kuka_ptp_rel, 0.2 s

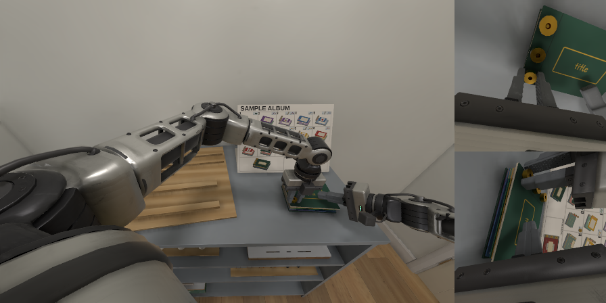R joints 88 17 -134 60 24 38 154, 567 -5 63, 15 85 -50, 8 50 86, 0. L joints 85 17 -103 73 89 -75 -84, 506 67 48, 0 0 -100, 63 -78 0, 20. Torso joints 462. Base. Camera 108 53 499, 63 49 -60, 62 -79 0

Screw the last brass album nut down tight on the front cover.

R: PTP_REL {A1 0.10, A2 0.00, A3 -0.02, A4 0.09, A5 -0.01, A6 -0.04, A7 0.06}
L: PTP_REL {A1 0.09, A2 -0.04, A3 -0.05, A4 -0.17, A5 0.30, A6 -0.07, A7 -23.97}
L: GRIP(18.0)
